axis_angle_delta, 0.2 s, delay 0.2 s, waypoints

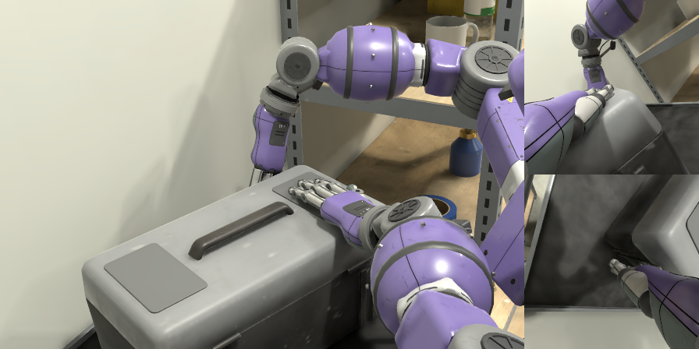R 397 -623 137, 57 -57 -59, 1 73 -68, 28, tips 55 104 75, 26 141 100, 4 152 103, -17 145 98. L 301 -374 120, 11 -45 -89, -23 86 -46, 30, tips 55 -104 75, 27 -144 97, 5 -154 102, -17 -145 97. Camera 577 410 695, -18 -86 -48, -97 24 -6

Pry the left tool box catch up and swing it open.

right position: -0.1 0.1 -0.8; rotation: -0.96 -0.09 -0.27 0.6; gripper: 2.9; thumb: 0.1 0.0 0.0; index: 0.0 0.3 -0.4; middle: 0.1 0.0 0.0; ring: 0.0 0.0 0.0
left position: 0.0 0.1 -1.7; rotation: 0.99 0.07 0.11 2.5; gripper: 1.5; thumb: 0.0 0.1 0.2; index: -0.1 0.4 0.5; middle: 0.0 0.8 0.9; ring: -0.1 0.7 0.7
